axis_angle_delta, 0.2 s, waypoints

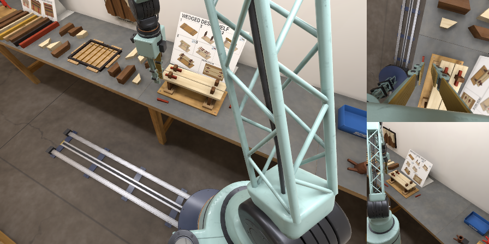R 685 290 164, 1 -2 -100, 91 -40 1, 26. Base. Camera 47 205 780, 51 -4 -86, -7 -100 0

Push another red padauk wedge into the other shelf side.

position: -1.6 2.0 -4.0; rotation: 0.48 0.32 -0.81 1.8
base: 0.0 0.0 0.0
